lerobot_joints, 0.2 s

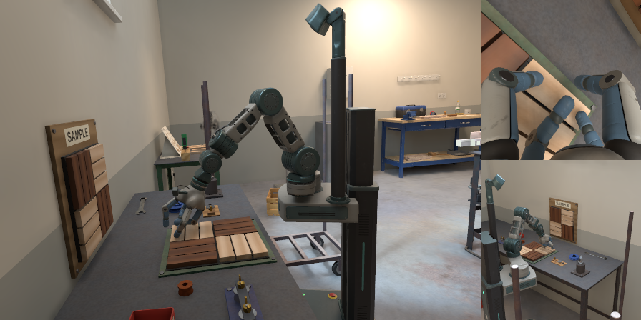R joints -83 52 23 115 7 12 100, 511 382 43, 47 16 -87, 32 -95 0, 80, tips 0 -49 157, 41 0 158, 0 49 158, 13 0 136. Torso joints 543. Base. Camera 98 1352 467, 18 -97 -19, -98 -17 -6
{"j1.pos": -83.0, "j2.pos": 51.6, "j3.pos": 23.5, "j4.pos": 114.9, "j5.pos": 6.6, "j6.pos": 12.4, "j7.pos": 99.8, "grip.pos": 50, "thumb_x.pos": 0.0, "thumb_y.pos": -49.4, "thumb_z.pos": 157.2, "index_x.pos": 41.2, "index_y.pos": 0.0, "index_z.pos": 157.6, "middle_x.pos": 0.0, "middle_y.pos": 49.2, "middle_z.pos": 157.6, "ring_x.pos": 12.6, "ring_y.pos": 0.0, "ring_z.pos": 135.9, "t1.pos": 542.8, "forward.pos": 0.0, "left.pos": 0.0, "turn_left.pos": 0.0}

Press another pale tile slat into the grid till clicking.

{"j1.pos": -82.6, "j2.pos": 51.3, "j3.pos": 26.1, "j4.pos": 114.8, "j5.pos": 6.5, "j6.pos": 9.8, "j7.pos": 100.1, "grip.pos": 50, "thumb_x.pos": 0.0, "thumb_y.pos": -49.5, "thumb_z.pos": 157.3, "index_x.pos": 40.9, "index_y.pos": 0.0, "index_z.pos": 157.5, "middle_x.pos": 0.0, "middle_y.pos": 49.6, "middle_z.pos": 157.6, "ring_x.pos": 12.7, "ring_y.pos": 0.0, "ring_z.pos": 135.9, "t1.pos": 542.7, "forward.pos": -0.1, "left.pos": 0.0, "turn_left.pos": 0.0}
